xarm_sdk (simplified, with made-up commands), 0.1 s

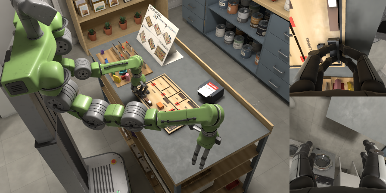R 624 -466 298, 0 0 -100, 76 64 0, 126, tips 18 -74 147, 18 74 147, -18 74 147, -18 -74 147. L 445 206 53, 0 0 -100, -97 -26 0, 1, tips 19 8 146, 18 -9 146, -18 -6 146, -18 12 146. Base. Camera 327 -1055 1353, 8 68 -73, 97 -21 -10
right.set_servo_cartesian([623.7, -466.1, 298.1, 179.8, -0.1, 130.1])
right.set_gripper_position(850)
right.move_thumb(18.4, -73.8, 146.7)
right.move_index(18.4, 73.7, 146.7)
right.move_middle(-18.4, 73.7, 146.7)
right.move_ring(-18.4, -73.7, 146.7)
left.set_servo_cartesian([444.8, 206.4, 53.4, -179.7, 0.0, -75.0])
left.set_gripper_position(9)
left.move_thumb(18.6, 8.4, 146.2)
left.move_index(18.4, -9.0, 145.9)
left.move_middle(-18.4, -6.1, 145.8)
left.move_ring(-18.4, 11.7, 145.6)
base.move(0.0, 0.0, 0.0)

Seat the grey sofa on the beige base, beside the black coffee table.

left.set_servo_cartesian([444.9, 206.0, 49.6, -179.7, 0.0, -75.1])
left.set_gripper_position(0)
left.move_thumb(18.5, -5.5, 139.3)
left.move_index(18.4, 9.9, 136.8)
left.move_middle(-18.4, 9.6, 138.1)
left.move_ring(-18.4, -4.3, 138.3)
base.move(0.1, -0.1, 0.0)
